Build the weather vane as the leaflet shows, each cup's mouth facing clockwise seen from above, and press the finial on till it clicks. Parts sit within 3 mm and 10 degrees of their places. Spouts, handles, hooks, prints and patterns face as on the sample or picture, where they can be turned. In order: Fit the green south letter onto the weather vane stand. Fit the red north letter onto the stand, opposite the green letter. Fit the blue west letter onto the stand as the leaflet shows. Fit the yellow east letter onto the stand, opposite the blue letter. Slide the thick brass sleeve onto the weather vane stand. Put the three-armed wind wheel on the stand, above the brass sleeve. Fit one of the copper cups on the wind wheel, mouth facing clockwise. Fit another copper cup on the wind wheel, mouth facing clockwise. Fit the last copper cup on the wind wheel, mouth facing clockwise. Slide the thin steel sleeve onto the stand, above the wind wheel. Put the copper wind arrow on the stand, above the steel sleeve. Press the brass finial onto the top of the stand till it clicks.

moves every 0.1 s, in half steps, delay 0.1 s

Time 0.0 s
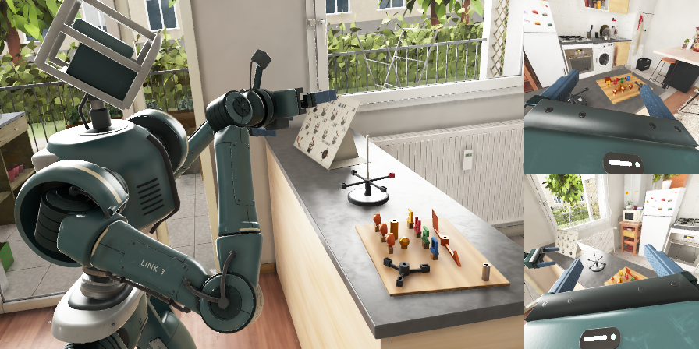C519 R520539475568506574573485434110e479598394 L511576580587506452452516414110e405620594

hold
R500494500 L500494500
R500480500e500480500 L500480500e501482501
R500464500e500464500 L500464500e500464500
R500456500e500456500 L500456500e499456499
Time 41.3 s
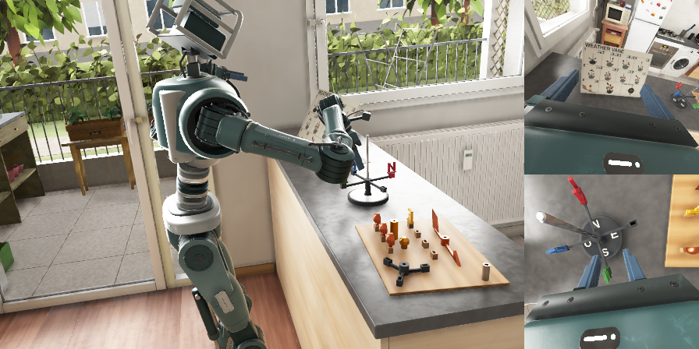C519 R567619585536593509522501402041e537587511 L480558734595528515515501401110e393600690

R522512406495510520500
R528512408496510519500
R535512415496510519500
R541510421498510517500
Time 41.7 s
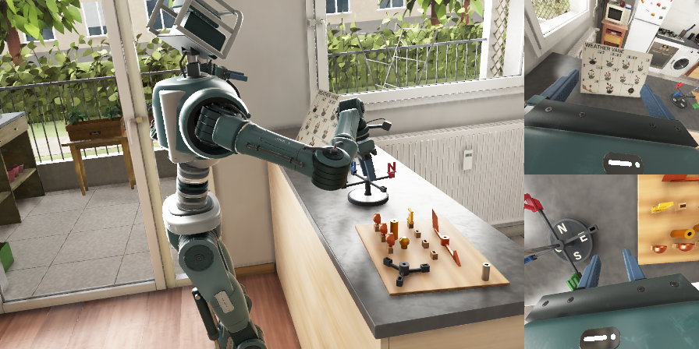C519 R572621565523597504515500401041e532585497 L480558734595528515515501401110e393600690

R545510428498510517500
R550512432498510517500
R553512434499508516500
R554510436499508516500
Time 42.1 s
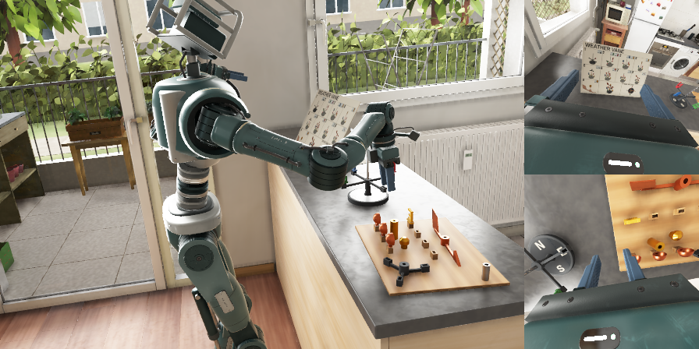C519 R582624550510599501508500400041e530583492 L480558734595528515515501401110e393600690

R550514443499508513500
R541518453498506511500
R526522469499504507500
R512522487
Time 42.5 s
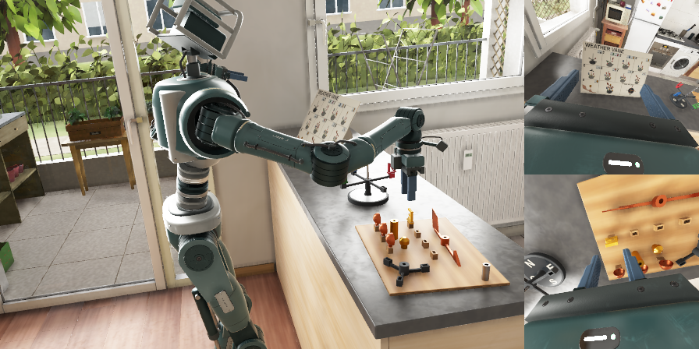C519 R592627538500600500503500400041e531581494 L480558734595528515515501401110e393600690

R503516497
R500506500
hold
hold
hold
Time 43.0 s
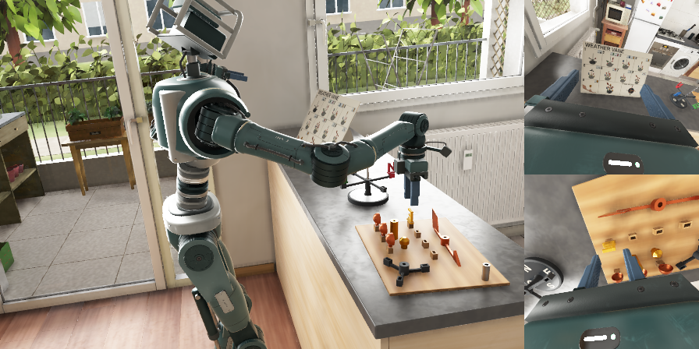C519 R593630537500600500502500400041e532582495 L480558734595528515515501401110e393600690

R502514504
R502530507
R500540508
R500540506
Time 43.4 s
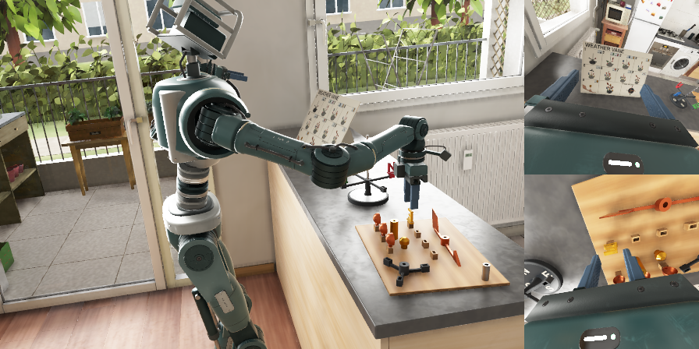C519 R593634538500600500502500400041e532583495 L480558734595528515515501401110e393600690

R500536503
R500532503
R501528501
R500524500
